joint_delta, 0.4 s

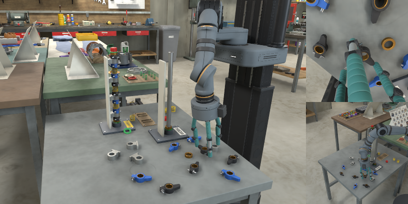R joints 2 -49 74 78 2 42 -62, 455 310 37, -18 0 -98, 98 -5 -18, 78. Torso joints 815. Base. Camera 1074 962 529, -47 -82 -34, -87 49 1

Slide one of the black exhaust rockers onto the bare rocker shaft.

R499501501499499501500494 B498493500
